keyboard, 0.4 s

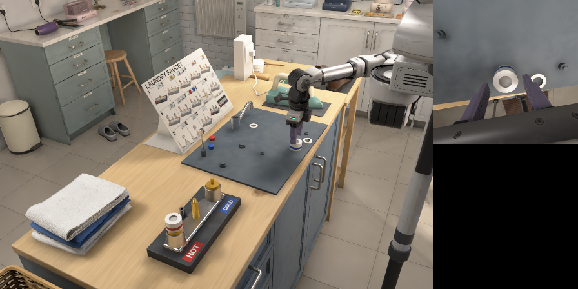R 253 780 1252, 0 100 0, 47 0 88, 55. Base. Camera 838, -3 54 84, 100 5 0

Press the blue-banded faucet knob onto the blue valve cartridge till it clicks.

> d1 f15
